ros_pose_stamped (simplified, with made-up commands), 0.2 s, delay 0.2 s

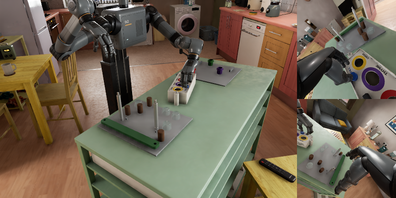R 374 -478 1227, 0 0 -100, 100 0 0, 96, tips 17 -13 122, 29 106 123, 6 107 125, -18 107 121. L 596 -104 971, 0 -1 -100, -20 98 -1, 32, tips 17 -22 123, 26 -71 125, 6 -70 124, -13 -40 66. Base. Camera 1159 -1085 1512, -57 66 -49, 77 63 -5
right_pose: {position: {x: 0.3738, y: -0.4778, z: 1.2272}, orientation: {x: -0.707, y: -0.707, z: 0.000, w: 0.000}}
right_gripper: {position: 0.0960}
right_thumb: {thumb_x: 0.0168, thumb_y: -0.0127, thumb_z: 0.1219}
right_index: {index_x: 0.0291, index_y: 0.1060, index_z: 0.1235}
right_middle: {middle_x: 0.0056, middle_y: 0.1070, middle_z: 0.1246}
right_ring: {ring_x: -0.0180, ring_y: 0.1068, ring_z: 0.1211}
left_pose: {position: {x: 0.5964, y: -0.1042, z: 0.9714}, orientation: {x: 0.100, y: -0.995, z: 0.003, w: 0.001}}
left_gripper: {position: 0.0317}
left_thumb: {thumb_x: 0.0169, thumb_y: -0.0222, thumb_z: 0.1234}
left_index: {index_x: 0.0257, index_y: -0.0706, index_z: 0.1252}
left_middle: {middle_x: 0.0056, middle_y: -0.0703, middle_z: 0.1245}
left_ring: {ring_x: -0.0131, ring_y: -0.0404, ring_z: 0.0663}
base: {forward: 0.0000, left: 0.0000, turn_left: 0.000}

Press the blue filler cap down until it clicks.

right_pose: {position: {x: 0.3739, y: -0.4775, z: 1.2271}, orientation: {x: -0.707, y: -0.707, z: 0.000, w: 0.000}}
left_pose: {position: {x: 0.5994, y: -0.1109, z: 0.9575}, orientation: {x: 0.100, y: -0.995, z: -0.002, w: 0.001}}
left_gripper: {position: 0.0311}
left_thumb: {thumb_x: 0.0164, thumb_y: -0.0231, thumb_z: 0.1234}
left_index: {index_x: 0.0258, index_y: -0.0713, index_z: 0.1251}
left_middle: {middle_x: 0.0056, middle_y: -0.0706, middle_z: 0.1244}
left_ring: {ring_x: -0.0133, ring_y: -0.0405, ring_z: 0.0663}
